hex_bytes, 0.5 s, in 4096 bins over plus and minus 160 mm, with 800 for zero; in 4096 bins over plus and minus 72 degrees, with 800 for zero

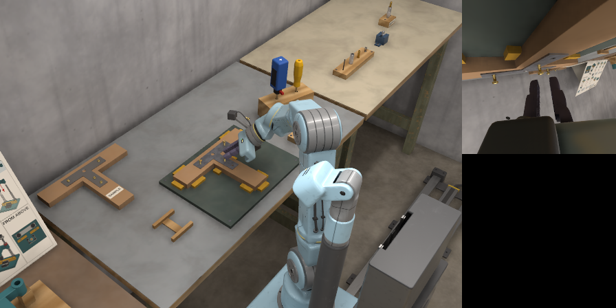R 1 1052 1201, -79 61 -4, 3 -2 -100, 16. Base. Camera 1107, 1 66 75, 100 -1 0

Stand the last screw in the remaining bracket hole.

73280475C800800800C74800800800
